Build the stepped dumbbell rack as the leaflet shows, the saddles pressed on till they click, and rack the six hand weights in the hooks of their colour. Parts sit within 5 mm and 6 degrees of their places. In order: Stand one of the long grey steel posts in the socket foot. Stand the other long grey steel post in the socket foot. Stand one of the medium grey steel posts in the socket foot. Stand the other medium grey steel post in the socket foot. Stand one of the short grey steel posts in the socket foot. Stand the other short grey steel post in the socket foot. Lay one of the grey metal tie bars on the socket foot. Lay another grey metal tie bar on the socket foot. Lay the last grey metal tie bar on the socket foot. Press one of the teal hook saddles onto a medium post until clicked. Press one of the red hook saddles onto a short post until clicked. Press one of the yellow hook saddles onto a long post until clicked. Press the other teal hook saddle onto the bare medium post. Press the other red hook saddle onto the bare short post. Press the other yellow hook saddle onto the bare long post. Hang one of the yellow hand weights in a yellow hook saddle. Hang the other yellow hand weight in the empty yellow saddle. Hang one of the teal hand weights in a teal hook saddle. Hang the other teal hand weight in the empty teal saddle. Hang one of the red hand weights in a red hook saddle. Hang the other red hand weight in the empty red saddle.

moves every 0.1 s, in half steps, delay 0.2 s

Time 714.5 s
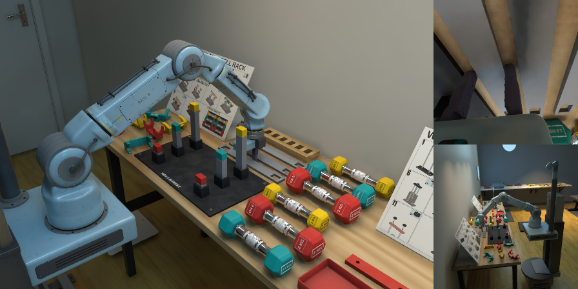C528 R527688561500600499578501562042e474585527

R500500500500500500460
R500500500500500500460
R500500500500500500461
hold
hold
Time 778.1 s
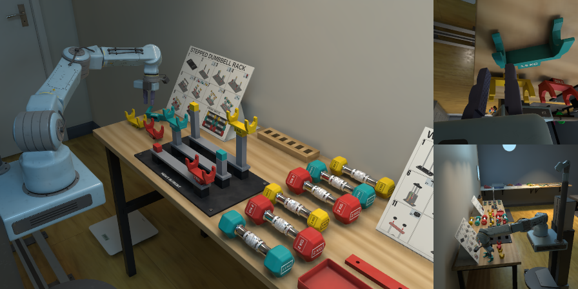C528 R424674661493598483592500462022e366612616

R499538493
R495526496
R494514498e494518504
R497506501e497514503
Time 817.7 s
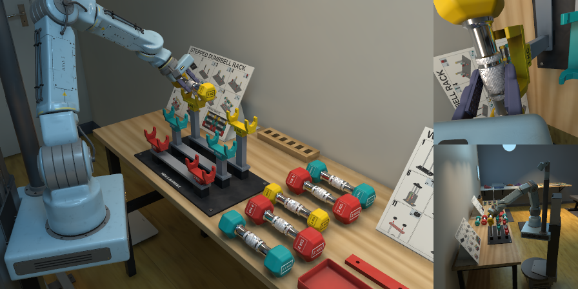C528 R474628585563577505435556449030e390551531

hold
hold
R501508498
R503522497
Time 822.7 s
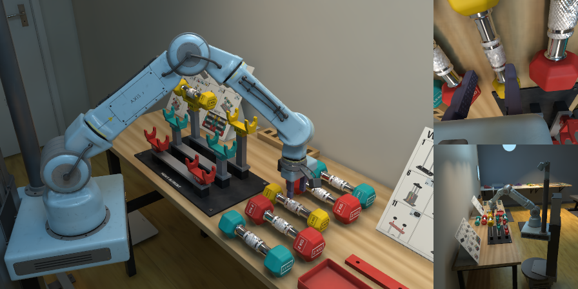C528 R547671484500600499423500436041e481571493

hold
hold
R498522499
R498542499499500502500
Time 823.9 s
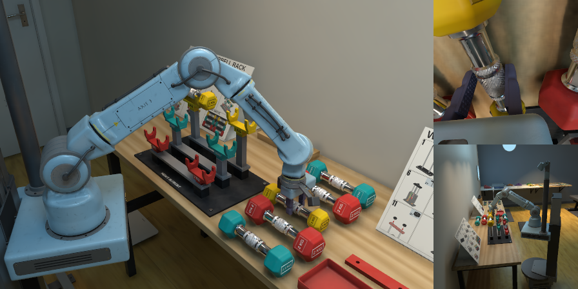C528 R547685485499600499423499436041e487579493

hold
hold
hold
R500500500
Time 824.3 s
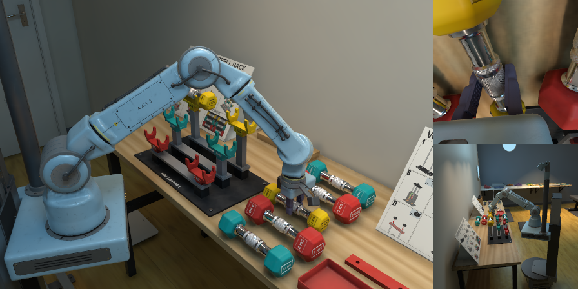C528 R547685485499600499423499436031e487579493

hold
hold
hold
R500472500
R500440500
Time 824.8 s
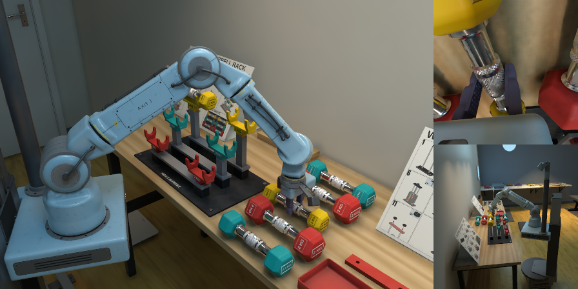C528 R547685485499600499423499436031e487579493

R502406501e467450501
R500386500e461446501
R499378502e458444497
R496382505e458450496
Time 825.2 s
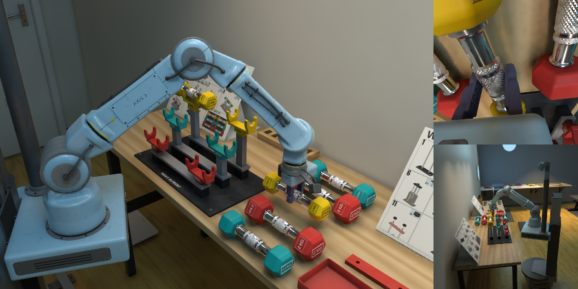C528 R547672485499600499423498436031e483574493

R493388512501502498500e458452497
R487388521e456454501
R479392530
R471398538
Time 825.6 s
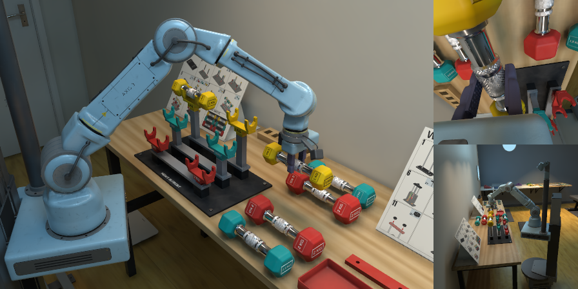C528 R546648486499600499423499436031e474563493

R463406552500502500500
R455414561
R449426570
R444438576
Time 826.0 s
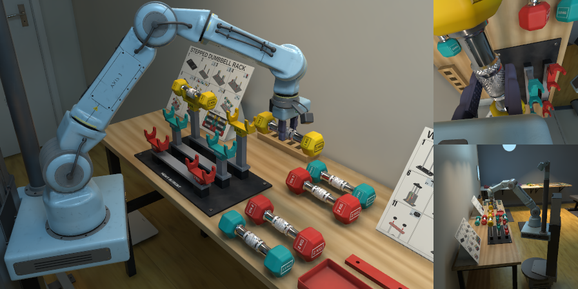C528 R540628495499600499422498437031e463553494

R440450581e444474524
R438460585502502501500
R438472587
R439486583
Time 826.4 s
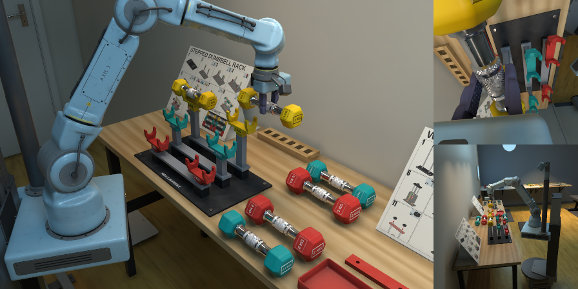C528 R528617512499600498422498438031e451547498

R443512580
R450538568501500498500
R469554543
R484552522
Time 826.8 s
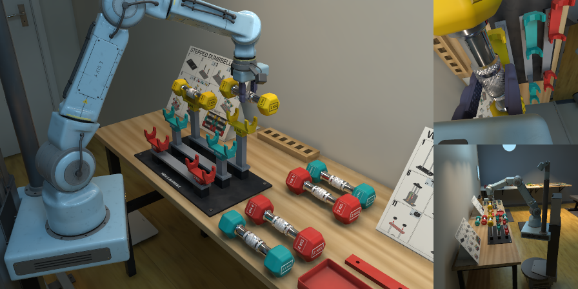C528 R515618530499600499421498438031e442544503

R496530505
R498504499
hold
hold
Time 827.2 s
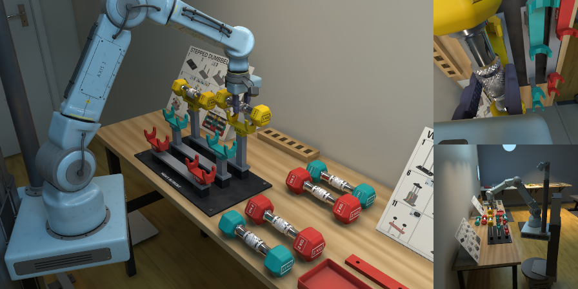C528 R512628534499600499421498439031e442545506

R502508501503502499500e502504510
R501524503
R501532503
R500528500
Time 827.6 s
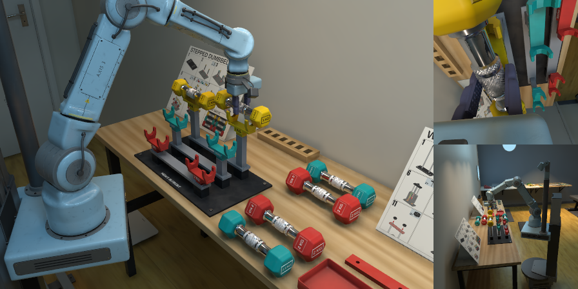C528 R512630534499600500421499439031e442545507

R499522497
R500512500
R500502500
hold
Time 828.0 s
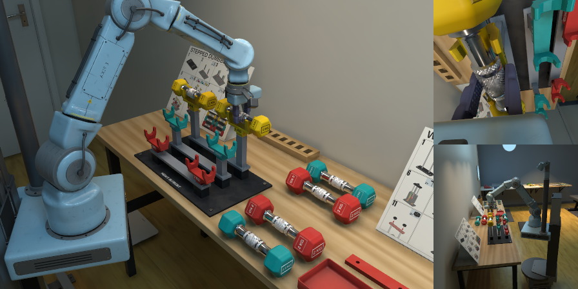C528 R512636534499600500421499439031e444547509

hold
R498504499500500500510
R497502497
hold
hold
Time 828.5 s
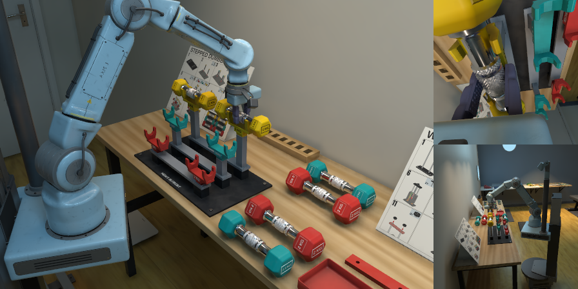C528 R512636534500600500421500439031e444547509

hold
hold
hold
R500474500
R499448497
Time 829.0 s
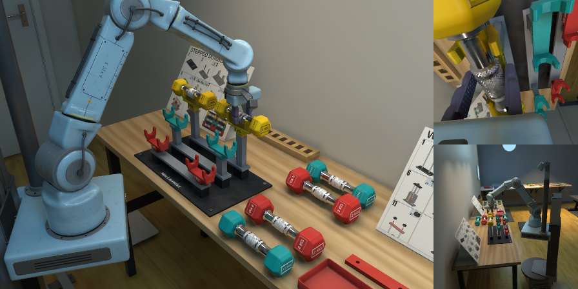C528 R512637534499600500421499439041e444547509

R491434475501500498500
R484442450503500497500
R473474419503500497500
R466512401502500496500
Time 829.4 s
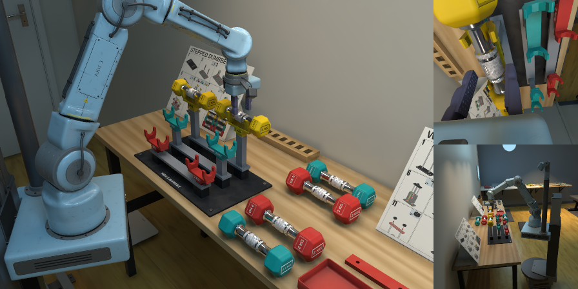C528 R511626530500600500421501439041e440544505

R465530392502500496500
R464530389503500497500
R466532390502500496500e474482454
R468532391502500494500e478486460
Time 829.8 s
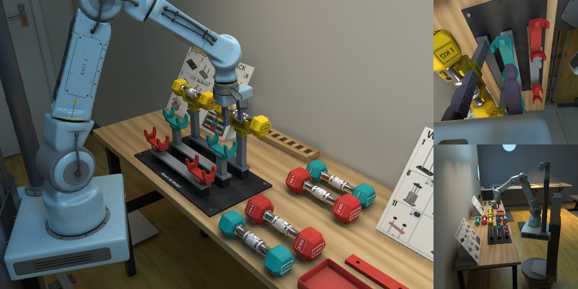C528 R503628509503600503421504439041e433537492

R477534390502500494500
R489534387502500496500
R503536389502500496500
R512536388502500496500
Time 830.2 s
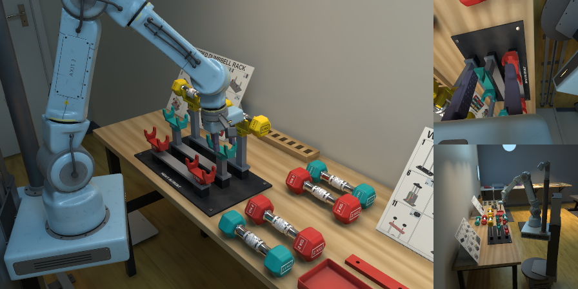C528 R497635485507600505421508439041e429534483

R517536388504500495500
R517534392
R517532418502500496500e545516460
R518532447e535514454
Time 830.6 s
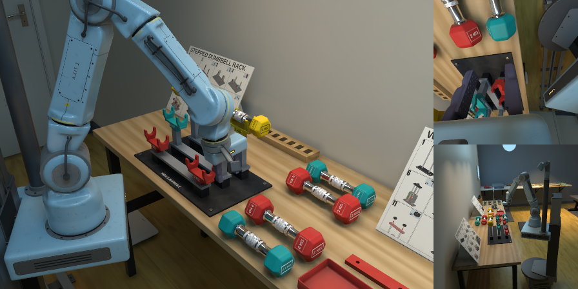C528 R500643461510599508421512439041e436536476

R518530458502500496500e530514450
R517530459e526514448
R528548470e543524444
R547576487501500498500e568542437
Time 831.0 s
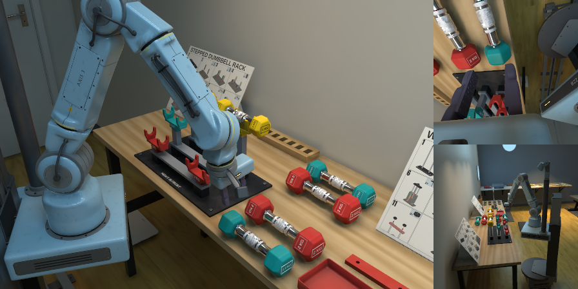C528 R503650448511599509422515440041e445539467

R553582498e570550441
R542568504502500496500e554544453
R524540506e532526470
Re514510488
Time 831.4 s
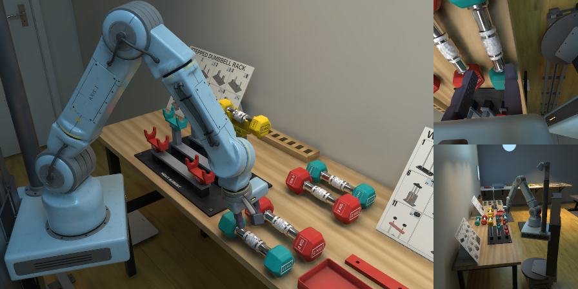C528 R512665445512599510422515440041e457547454

R502502501
hold
hold
hold
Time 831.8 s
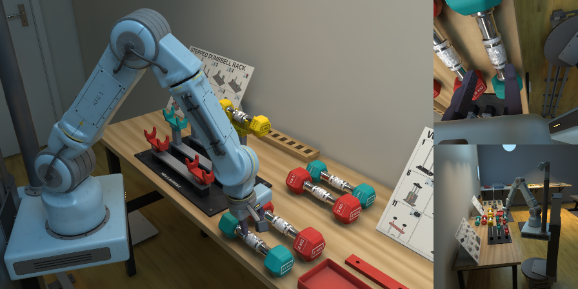C528 R514669446513599510422517440041e462551450

R501522503e513514486
R505546504e528528475
R507560505502502501500e537540470
R508558508e538540472
R508548508500500500500e530534480
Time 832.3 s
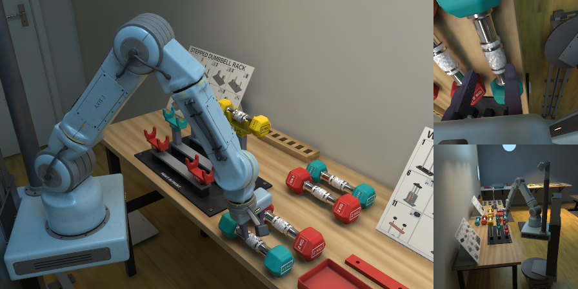C528 R515674446513599510422517440041e465554448

R508530506e520524489
R506514502
R502504501
hold
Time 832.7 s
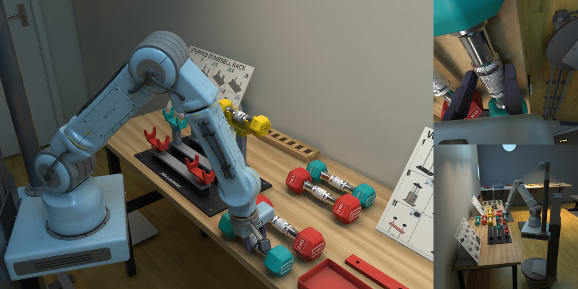C528 R516684448513599510422516440041e471561443

R499500502500500500460
hold
hold
hold
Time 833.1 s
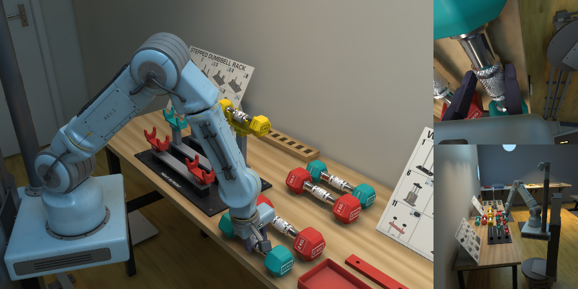C528 R516684448513599510422517440040e471561443

hold
hold
hold
hold
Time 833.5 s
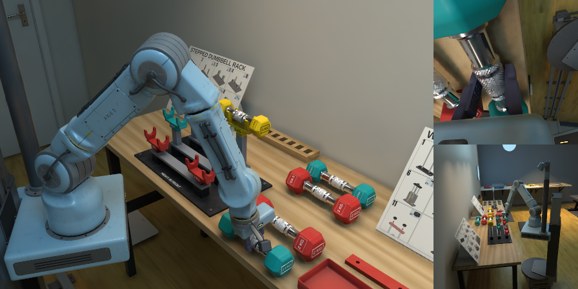C528 R516684448513599510422516440031e471561443

hold
R500472500
R498440504
R496410520
R486390538
R480396557
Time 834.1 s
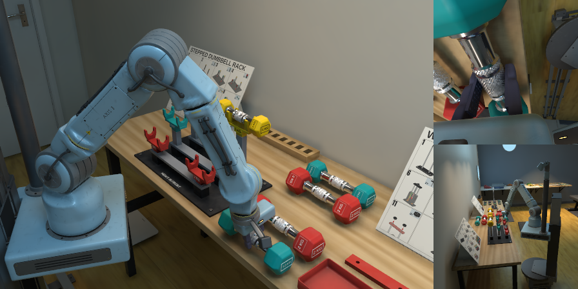C528 R516680448512599510421516440031e468558445

R477408571
R474424578
R472426582
R469430585
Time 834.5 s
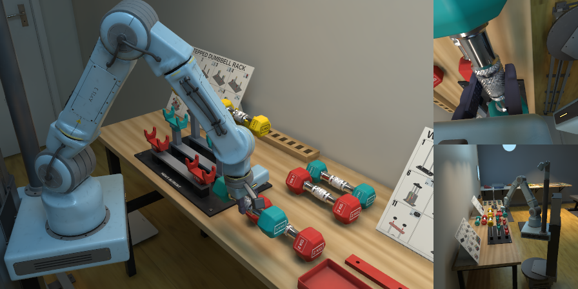C528 R512660459512599510421516440031e455545455

R470436587
R471436590
R470438587503498499500
R471438590
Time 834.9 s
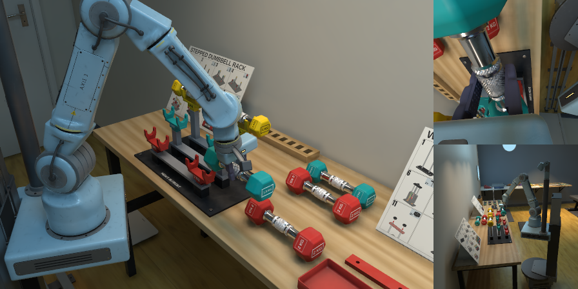C528 R506647478512599510421516440031e442538465

R470442592
R470450596
R475462596
R481488596
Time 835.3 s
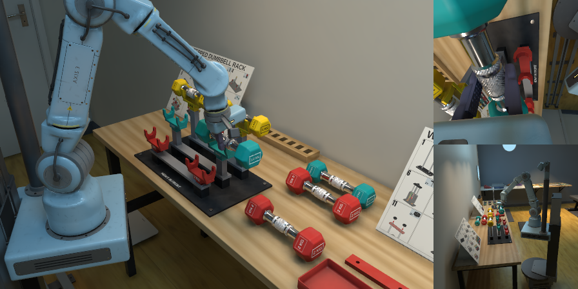C528 R500636497512599510422516440031e432534472

R488518590e528510538
R498538562e539516536
R505542535e539516527
R505524509e523512512
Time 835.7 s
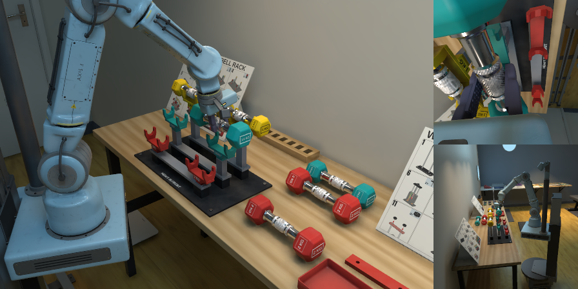C528 R496635517512599510422516440031e433535479

Re506504502
R499492497
hold
hold
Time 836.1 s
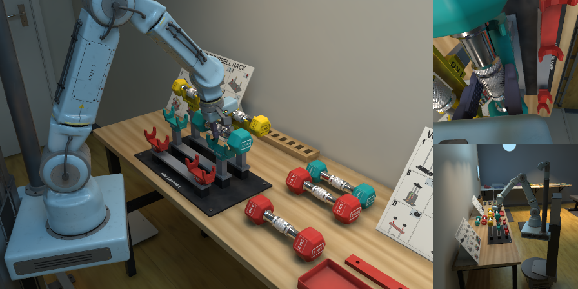C528 R497642522512599510422515440030e439537483

hold
hold
R501502498501498498500
R501514498
R501522498
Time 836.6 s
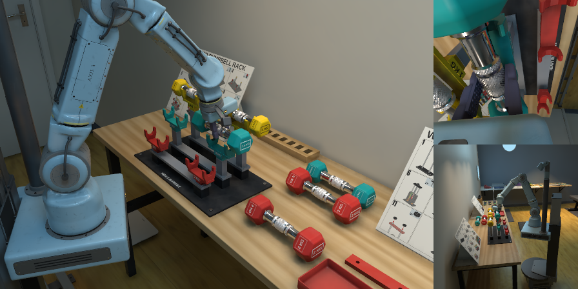C528 R497642522512599510422516440030e439537482

R500520500
R498516499
R498512499
R498506499
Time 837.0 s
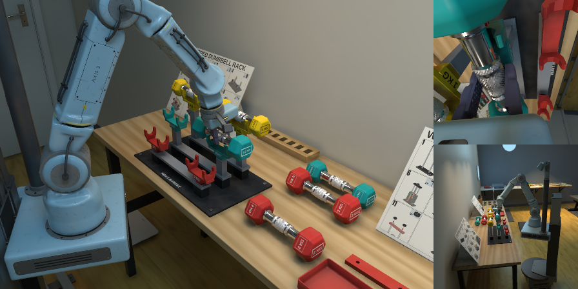C528 R497648522512599510422516439030e443539484

R498504499
hold
hold
hold
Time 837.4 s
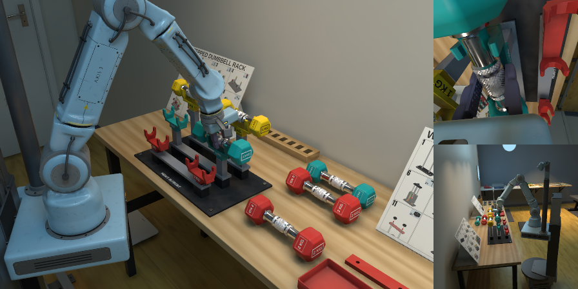C528 R497651522513599510422516439031e444540485

R498506499500500500510
R498504499
R499502497
hold
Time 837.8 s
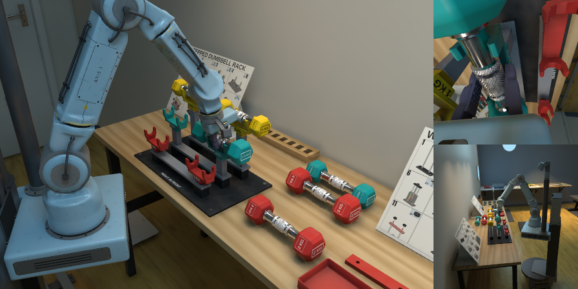C528 R497651522514599510423517439035e444540485

hold
hold
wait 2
R496472498
R494444493
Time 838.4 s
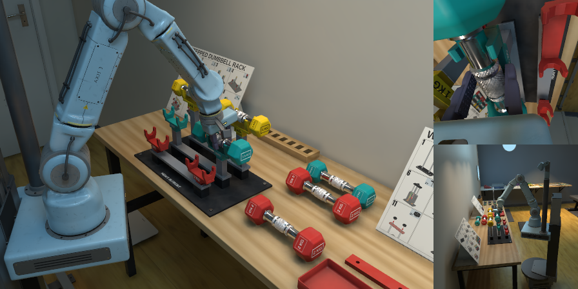C528 R497651521513599510423517439041e444540485

R499418476500502496500
R514410461499502493500
R539418443498502488500
R564438429497502488500
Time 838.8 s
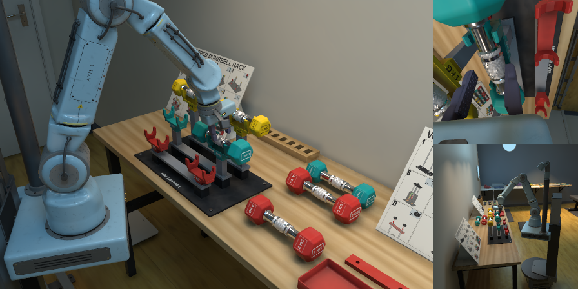C528 R496641519515598510422518439041e437536481

R592458441498504490500
R609468463499504491500
R620474483499502493500
R620480492499502493500
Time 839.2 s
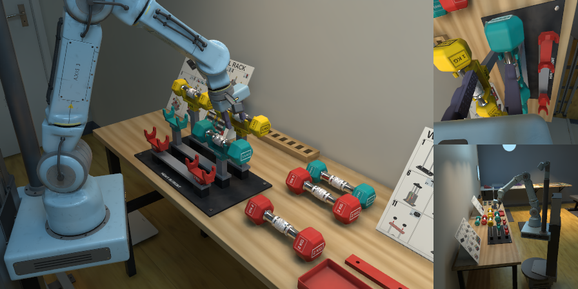C528 R509626506523597508423523441041e432534476

R624492498499502493500
R621508501500500494500
R617530506500500494500
R609550509499502493500
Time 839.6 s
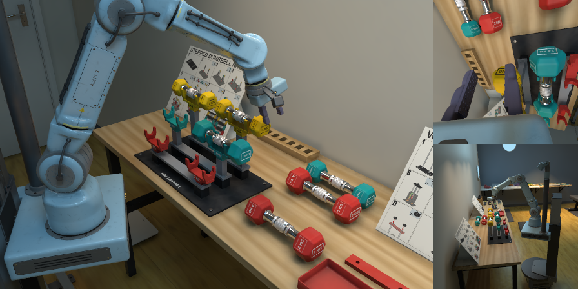C528 R535622503528596507423526442041e449541476

R598570515499502493500e584570527
R588586518500502494500e580576527
R575598518500500494500e572576524
R566604519500500494500
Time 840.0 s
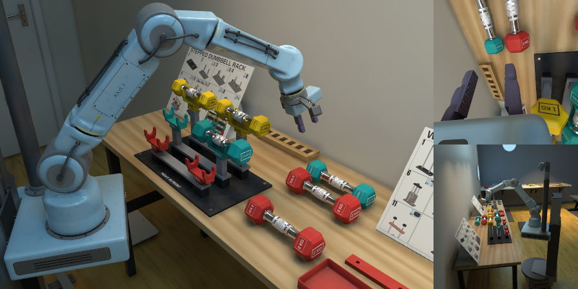C528 R559632505531595506424529442041e469555480

R559608520
R552604520500502496500
R543588516
R531564515500500496500
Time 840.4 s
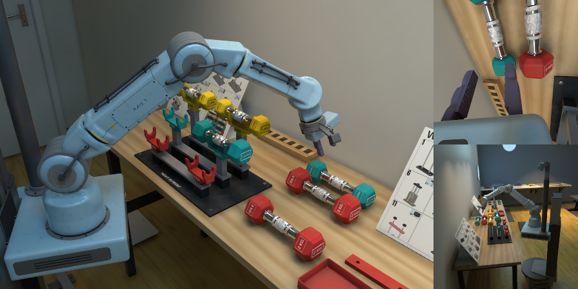C528 R574654508534594506424531442041e484572484

R515532506
R503510503501500498500
hold
hold
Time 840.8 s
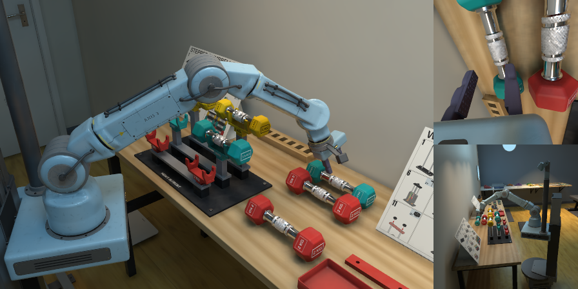C528 R580668511536593505425533443041e491584487

hold
R500500500
R502510501
R506528500
R512544503500498500500
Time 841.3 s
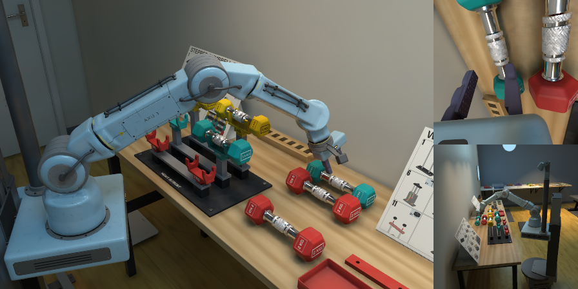C528 R580668511537593506425533443041e491584487

R518550503
R520550504
R520550504
R518540503
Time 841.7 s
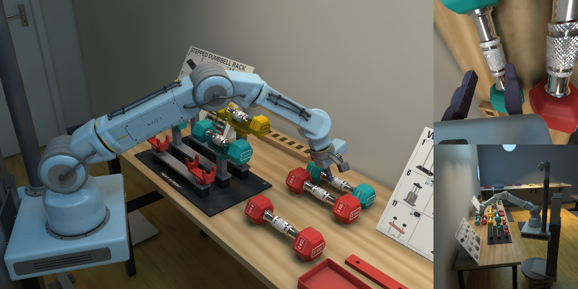C528 R583676512536593506425533442041e494591488

R514526504
R507514503
R504506502
R502502501500500500460
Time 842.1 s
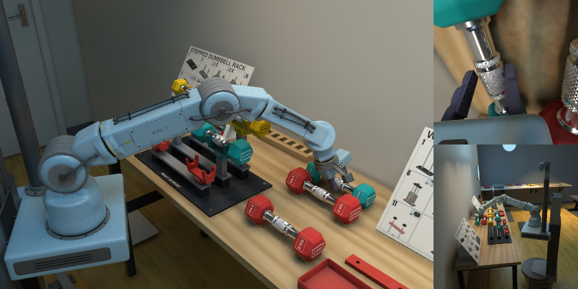C528 R587685512536593506425533442041e498600489

hold
hold
hold
hold
